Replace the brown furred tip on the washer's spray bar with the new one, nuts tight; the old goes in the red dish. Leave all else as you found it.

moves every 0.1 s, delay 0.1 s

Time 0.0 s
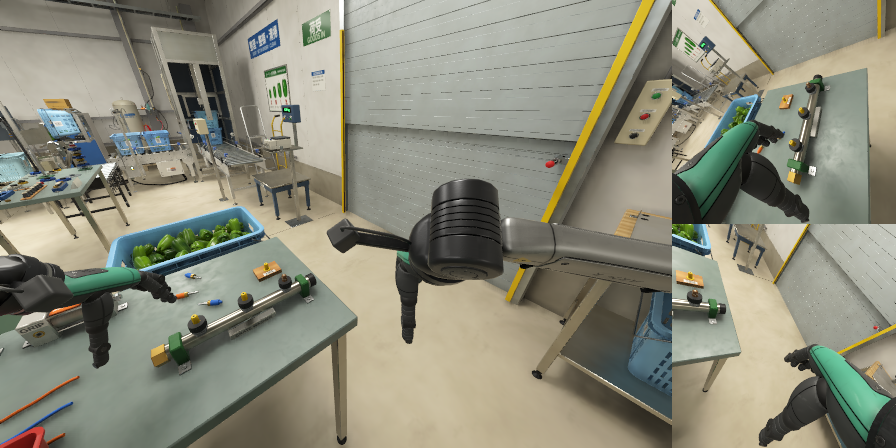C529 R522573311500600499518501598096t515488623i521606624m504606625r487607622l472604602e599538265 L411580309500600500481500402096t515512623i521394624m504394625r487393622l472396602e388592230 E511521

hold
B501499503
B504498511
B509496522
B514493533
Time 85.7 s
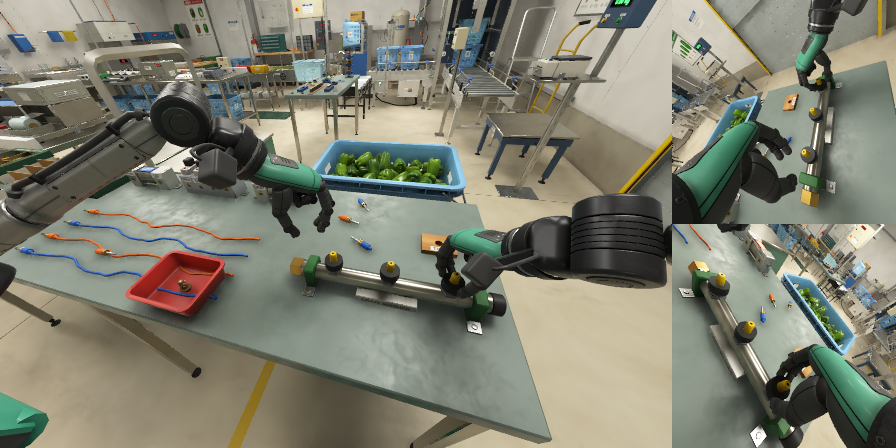C541 R542586304500600500480500598028t516526624i524569625m506568625r490543556l478541551e612511232 L479564320500600500410501457028t515475624i524432625m506432625r490460566l479461560e385545278 E515529

R499500501501529500500
R499500501501529500500
R499500501501529499500
R499499502501529499500
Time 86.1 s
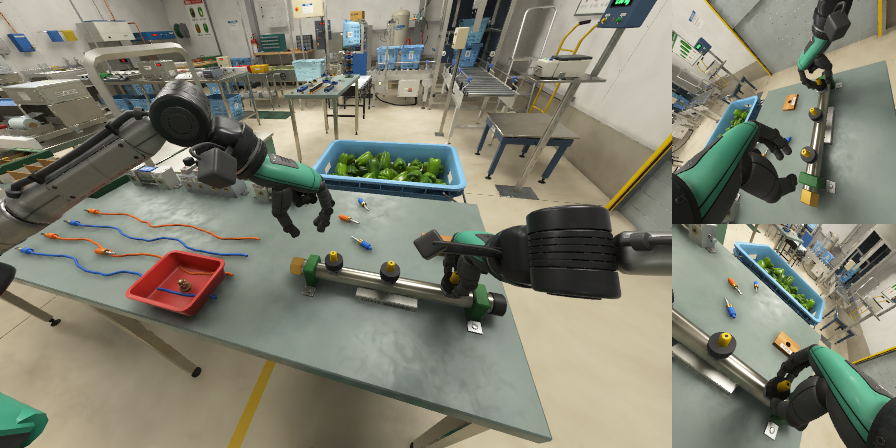C541 R541586304499600500522500597028t516525624i523569625m505568625r490543556l478541551e607510240 L479564320500600500410501457028t515475624i524432625m506432625r490460566l479461560e385545278 E515529

R499499502501529500500
R500499502501529500500e479495523
R500499501501530500500
R500499501500530499500
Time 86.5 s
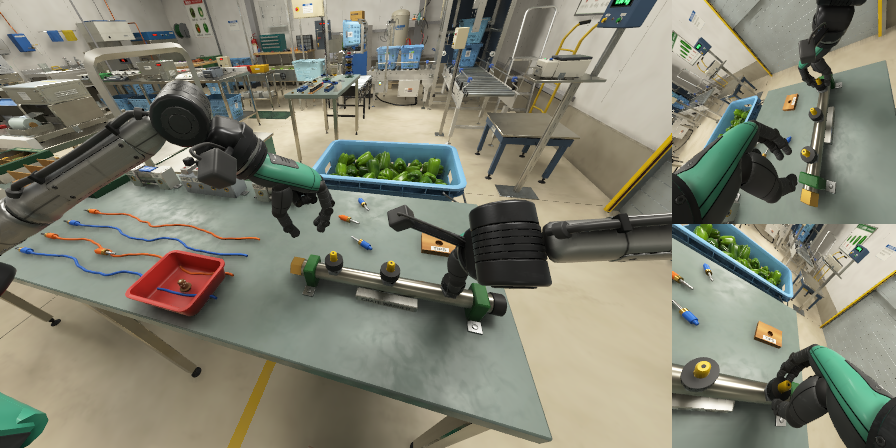C541 R541587304499600500560500580028t513525624i523569625m505568625r490543556l478541551e599508250 L479564320500600500410500457028t515475624i524432625m506432625r490460566l479461560e385545278 E515529

R500499501500529499500t509531489i498485496e478499520
R500499501501523500500t511530489
R500498501501516500500t514530490i498486496e487495508
R501500499499494500500e503500497
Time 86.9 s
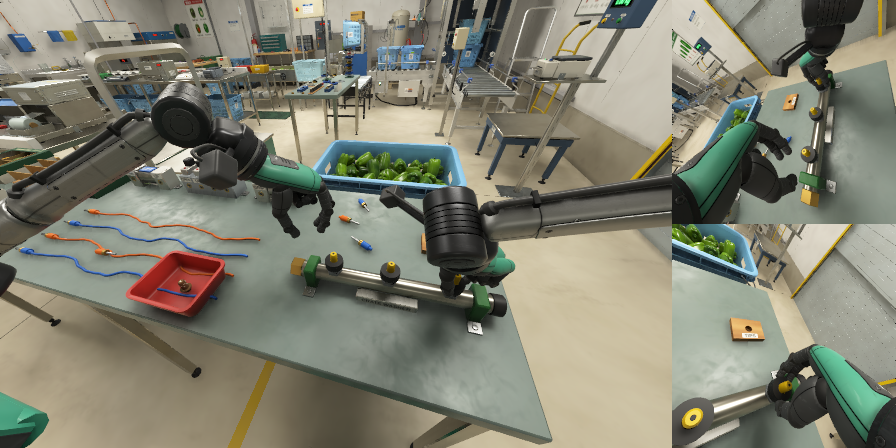C541 R541587304500600500585500552027t508526623i524568625m506569625r490543556l478541551e591508257 L479564320500600500410500457028t515475624i524432625m506432625r490460566l479461560e385545278 E515529

R501500499t515530490
hold
hold
hold
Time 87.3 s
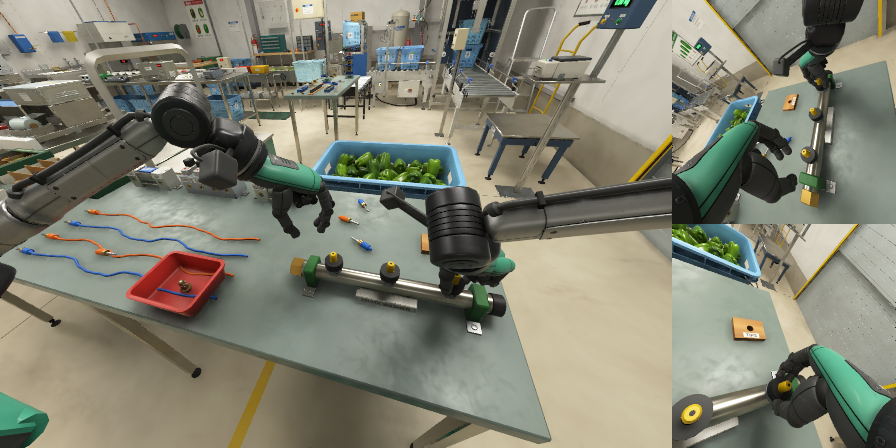C541 R541587304499600500582501557028t512525624i524568625m506569625r490543556l478541551e592508257 L479564320500600500410501457028t515475624i524432625m506432625r490460566l479461560e385545278 E515529

R500500500501502500500t507517496i498492498m500492498
Rt501502500i500499500m500499500
R500499500500502500500t500499500i500501500m500501500
R500497500t500499500i500502500m500501500
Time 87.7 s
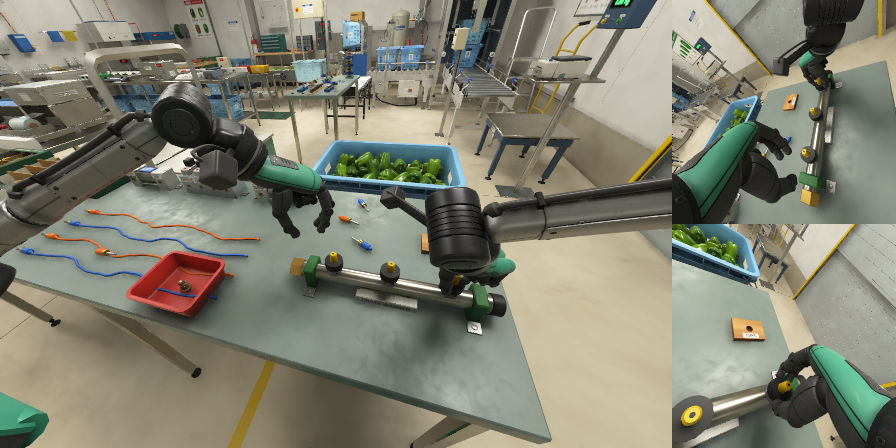C541 R541587304499600500583500556029t512525624i524568625m506569625r490543556l478541551e592508257 L479564320500600500410501457028t515475624i524432625m506432625r490460566l479461560e385545278 E515529

R500488499t501499500i500502500m500502500
R500476499t501498500i500503500m500502500
R499466499t502492500i500507500m500508500r500499502l500499502
R500460499t502490500i499510500m500510500r500498506l500498505
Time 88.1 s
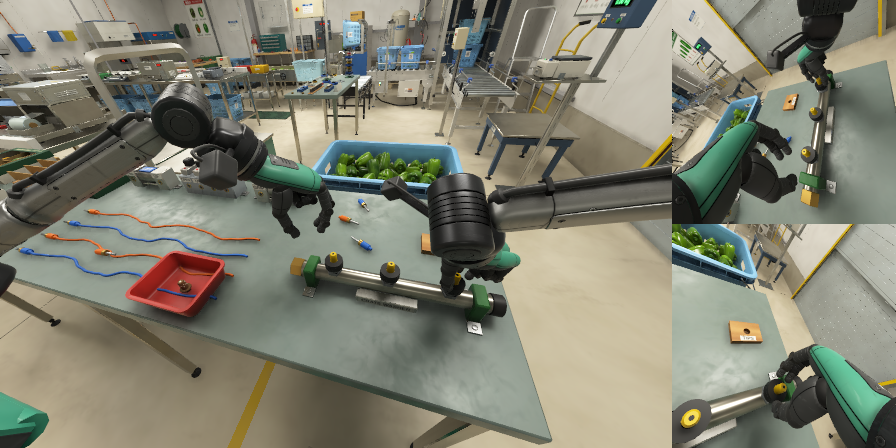C541 R541582304500600500583500555033t512523624i525571626m506571626r490543556l478541551e593506255 L479564320500600500410500457028t515475624i524432625m506432625r490460566l479461560e385545278 E515529

R504459498500496500500t502492500i499507500m501507500r500498504l500499504e507484482
R511462497499491500500r500497504
R524471493499479500500t501499500i500501500r500498504l500500502
R537482489499469500500
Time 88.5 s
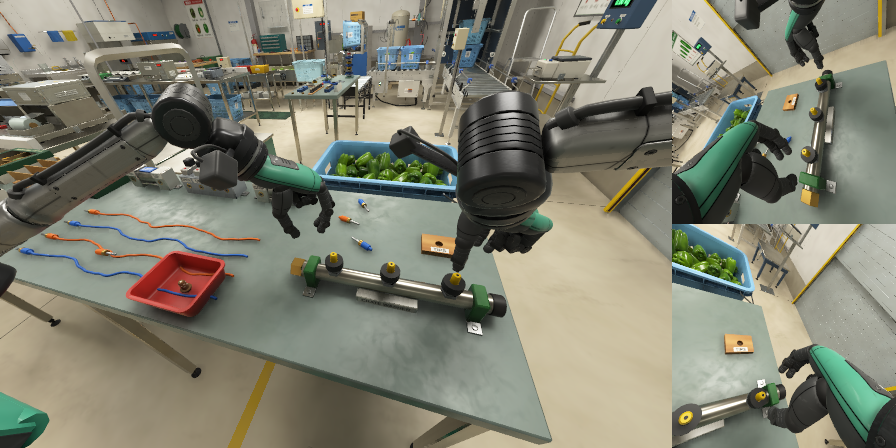C541 R544564304500600500578500563051t514513624i524580626m506580626r490540561l478540555e601502243 L479564320501600500410501457028t515475624i524432625m506432625r490460566l479461560e385545278 E515529

R543490487499465500500
R541493488499466499500r500500502l501500502
R532495491500472499500
R522497494500480500500r500501501
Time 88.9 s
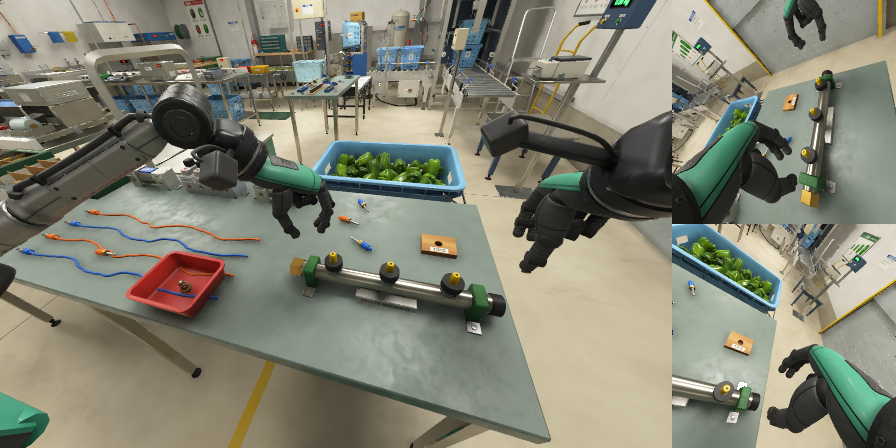C541 R559560300500600500544500590052t514513624i524580626m507580626r490539564l478540557e615512224 L479564320500600500410501457028t515475624i524432625m506432625r490460566l479461560e384545278 E515529

R512499496500489500500r500501501l500500501
hold
hold
hold
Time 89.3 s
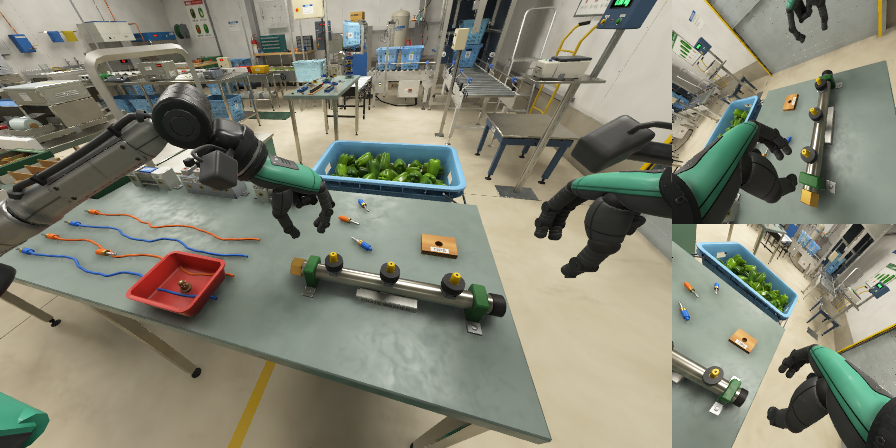C541 R565559298500600501526499596052t515513624i524580626m507580626r490540566l479540559e619519213 L479564320500600500410501457028t515475624i524432625m506432625r490460566l479461560e385545278 E515529

hold
hold
hold
hold
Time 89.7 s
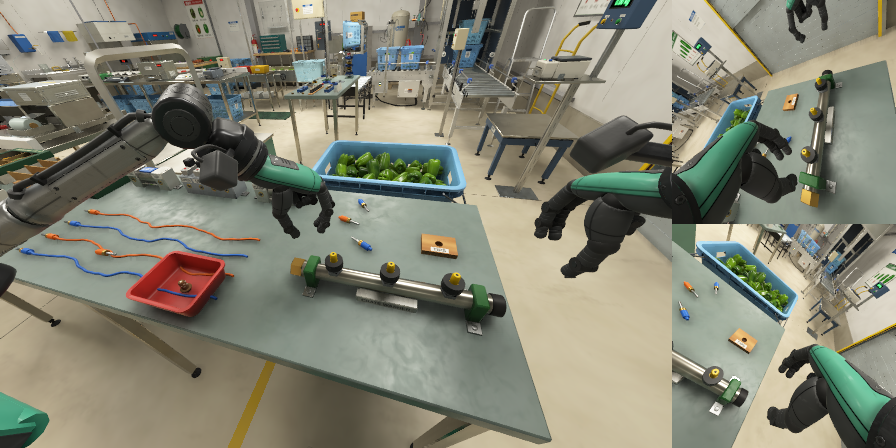C541 R565559298500600501527499596052t515513624i524580626m507580626r490540566l478540559e619519213 L479564320500600500410501457028t515475624i524432625m506432625r490460566l479461560e385545278 E515529

hold
hold
hold
hold
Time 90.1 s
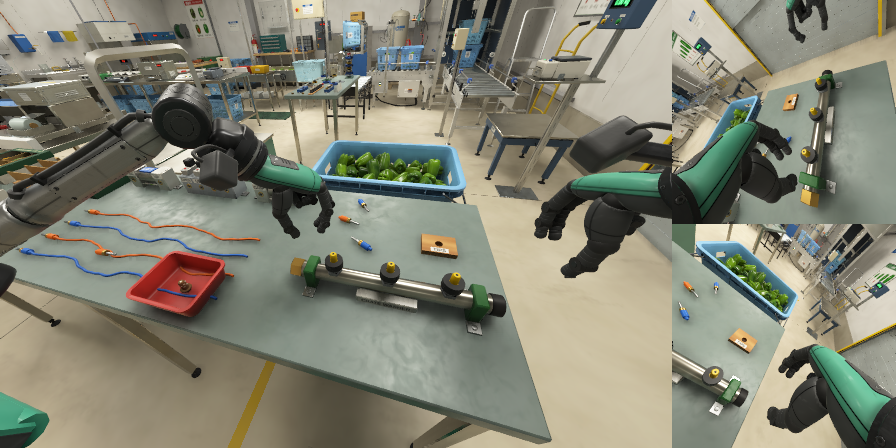C541 R565559298500600501527499596052t515513624i524580626m507580626r490540566l478540559e619519213 L479564320500600500410501457028t515475624i524432625m506432625r490460566l479461560e385545278 E515529

done
